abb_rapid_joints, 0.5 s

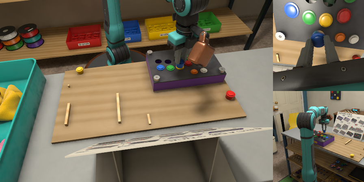R joints -7 -1 101 0 80 5, 634 74 142, 0 -1 -100, -3 100 -1, 23. Camera 1074 -308 610, -61 25 -75, 45 89 -6
MoveAbsJ [-6.8,-1.2,101.3,0.0,80.0,4.8], vmax, fine, tool0;
g_MoveTo 22.9;

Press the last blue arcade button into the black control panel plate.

MoveAbsJ [-11.5,-6.4,108.7,0.5,78.1,30.3], vmax, fine, tool0;
g_MoveTo 11.0;
